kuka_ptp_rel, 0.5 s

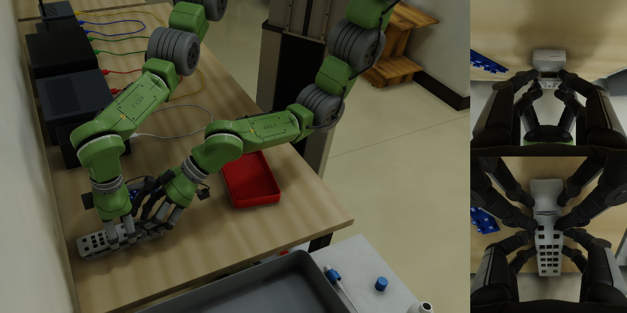R joints -8 53 1 36 144 111 98, 673 -110 814, -1 1 -100, 58 81 0, 39, tips 18 -26 145, 18 28 146, -18 28 146, -18 -27 145. L joints -23 12 7 85 31 -67 -88, 627 -79 825, 60 -45 -67, 60 80 0, 30, tips 20 22 148, 18 -24 149, -18 -18 147, -18 18 147. Torso joints 681. Base. Camera 1076 356 1555, -67 -33 -66, -48 88 4

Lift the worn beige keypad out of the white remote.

R: PTP_REL {A1 1.39, A2 -22.55, A3 18.59, A4 24.01, A5 -12.89, A6 16.23, A7 -16.44}
R: GRIP(24.0)
L: PTP_REL {A1 0.56, A2 -4.38, A3 2.98, A4 6.34, A5 1.83, A6 -6.02, A7 2.63}
L: GRIP(44.7)
L: SET_thumb({thumb_x -1.0, thumb_y 0.5, thumb_z -1.1})
L: SET_index({index_x 0.0, index_y 2.1, index_z -2.6})
L: SET_middle({middle_x 0.0, middle_y -5.6, middle_z -0.8})
L: SET_ring({ring_x 0.0, ring_y 5.6, ring_z 0.0})
